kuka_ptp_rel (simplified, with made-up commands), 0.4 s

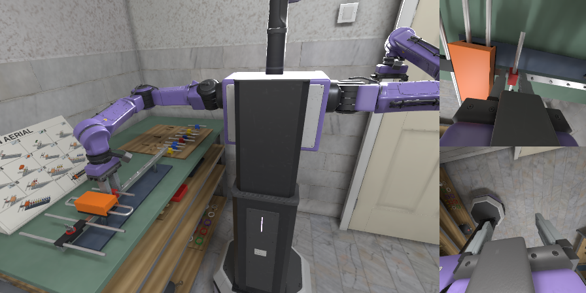R joints 80 104 127 123 -15 -144 79, 322 -442 1067, 0 0 -100, 0 -100 0, 94. L joints 122 92 -118 101 125 -104 -68, -301 492 879, 0 0 -100, 100 3 0, 30. Torso joints 705. Base. Camera -732 -41 1315, 85 28 -45, 28 -96 -5

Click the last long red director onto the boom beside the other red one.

R: PTP_REL {A1 -0.01, A2 -0.04, A3 -0.02, A4 -0.05, A5 -0.04, A6 0.01, A7 -0.02}
L: PTP_REL {A1 -1.81, A2 -0.90, A3 -1.06, A4 0.76, A5 0.62, A6 -3.50, A7 1.62}
